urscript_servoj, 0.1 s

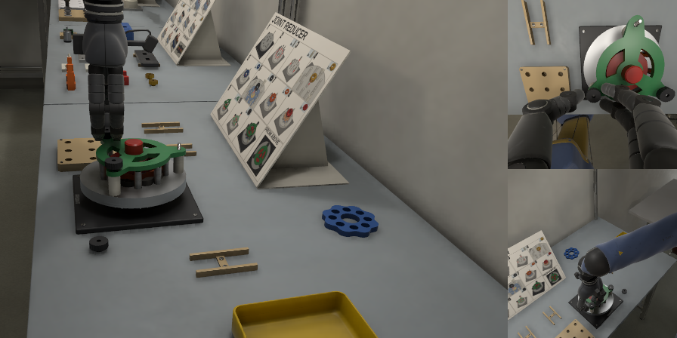R joints 0 134 15 136 -62 38 -97, 471 -406 118, 0 0 -100, -37 -93 0, 27, tips 0 -25 177, 15 24 178, -15 24 178. Torso joints 410. Base. Camera 141 -1259 450, 56 72 -41, 81 -58 8
servoj([-0.0012, 2.3401, 0.2588, 2.3688, -1.0836, 0.6654, -1.6918])
rq_move(210)
set_thumb([0.000, -0.025, 0.177])
set_index([0.015, 0.024, 0.178])
set_middle([-0.015, 0.024, 0.178])
set_torso([0.410])
set_base([0.000, 0.000, 0.0000])

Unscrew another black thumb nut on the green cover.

servoj([-0.0058, 2.3350, 0.2710, 2.3696, -1.0965, 0.6609, -1.2806])
rq_move(209)
set_middle([-0.015, 0.025, 0.178])
set_base([0.000, 0.000, 0.0001])
